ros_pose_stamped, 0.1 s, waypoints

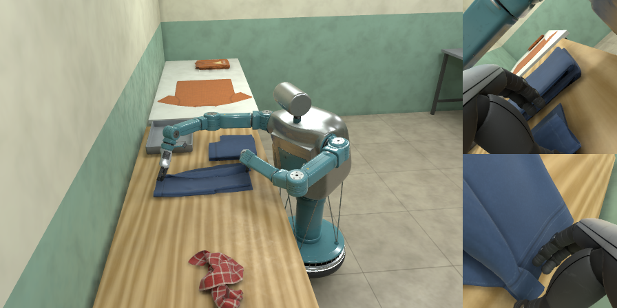R 748 -373 33, 19 -36 -91, 63 76 -17, 47, tips 15 16 124, 21 78 125, 4 78 125. L 358 -165 35, -23 -36 -90, 49 76 -43, 61, tips 15 -9 125, 21 -86 125, 4 -86 125. Base. Camera 1515 1159 1018, -55 -69 -46, -77 63 -2
right_pose: {position: {x: 0.7485, y: -0.3730, z: 0.0331}, orientation: {x: 0.317, y: 0.925, z: -0.145, w: 0.152}}
right_gripper: {position: 0.0471}
right_thumb: {thumb_x: 0.0153, thumb_y: 0.0158, thumb_z: 0.1244}
right_index: {index_x: 0.0211, index_y: 0.0777, index_z: 0.1253}
right_middle: {middle_x: 0.0040, middle_y: 0.0779, middle_z: 0.1251}
left_pose: {position: {x: 0.3582, y: -0.1648, z: 0.0349}, orientation: {x: -0.274, y: -0.936, z: 0.211, w: 0.060}}
left_gripper: {position: 0.0614}
left_thumb: {thumb_x: 0.0148, thumb_y: -0.0095, thumb_z: 0.1246}
left_index: {index_x: 0.0209, index_y: -0.0859, index_z: 0.1253}
left_middle: {middle_x: 0.0043, middle_y: -0.0859, middle_z: 0.1252}
base: {forward: 0.0000, left: 0.0000, turn_left: 0.000}

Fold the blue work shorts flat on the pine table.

right_pose: {position: {x: 0.7485, y: -0.3730, z: 0.0330}, orientation: {x: 0.318, y: 0.926, z: -0.139, w: 0.150}}
right_gripper: {position: 0.0476}
right_thumb: {thumb_x: 0.0151, thumb_y: 0.0151, thumb_z: 0.1242}
right_index: {index_x: 0.0209, index_y: 0.0776, index_z: 0.1249}
right_middle: {middle_x: 0.0040, middle_y: 0.0780, middle_z: 0.1251}
left_pose: {position: {x: 0.3542, y: -0.1695, z: 0.0292}, orientation: {x: -0.278, y: -0.952, z: 0.122, w: 0.034}}
left_gripper: {position: 0.0672}
left_thumb: {thumb_x: 0.0158, thumb_y: -0.0041, thumb_z: 0.1237}
left_index: {index_x: 0.0209, index_y: -0.0863, index_z: 0.1253}
left_middle: {middle_x: 0.0043, middle_y: -0.0862, middle_z: 0.1252}
base: {forward: 0.0002, left: 0.0002, turn_left: 0.001}
